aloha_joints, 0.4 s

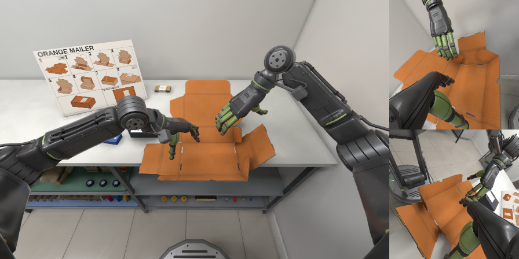R joints 70 35 -51 87 91 -102 -64, 491 -171 946, 15 -20 -97, -35 91 -24, 96, tips 15 -36 106, 21 130 107, 4 131 108, -13 131 104, -30 124 84. L joints 63 40 -65 118 67 -66 26, 424 32 905, -9 -13 -99, -66 75 -4, 96, tips 15 10 124, 21 -101 126, 4 -104 125, -12 -104 122, -28 -102 103. Torso joints 368. Base. Head 0 47. Camera 103 -1 1336, 68 0 -73, 0 -100 0
[1.107, 0.694, -1.133, 2.051, 1.168, -1.155, 0.453, 1.00, 0.015, 0.010, 0.124, 0.021, -0.101, 0.126, 0.004, -0.104, 0.125, -0.012, -0.104, 0.122, -0.028, -0.102, 0.103, 1.219, 0.605, -0.890, 1.515, 1.587, -1.784, -1.116, 1.00, 0.015, -0.036, 0.106, 0.021, 0.130, 0.107, 0.004, 0.131, 0.108, -0.013, 0.131, 0.104, -0.030, 0.124, 0.084, 0.368, 0.000, 0.000, 0.000, 0.000, 0.819]

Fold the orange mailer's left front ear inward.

[0.958, 0.904, -1.044, 2.195, 1.148, -1.045, 0.673, 1.00, 0.015, 0.010, 0.124, 0.021, -0.103, 0.125, 0.004, -0.104, 0.125, -0.012, -0.104, 0.122, -0.028, -0.102, 0.104, 1.196, 0.443, -0.991, 1.381, 1.435, -1.690, -1.239, 1.00, 0.015, -0.036, 0.107, 0.021, 0.130, 0.107, 0.003, 0.131, 0.108, -0.013, 0.131, 0.104, -0.030, 0.125, 0.084, 0.368, 0.000, 0.000, 0.000, 0.000, 0.819]
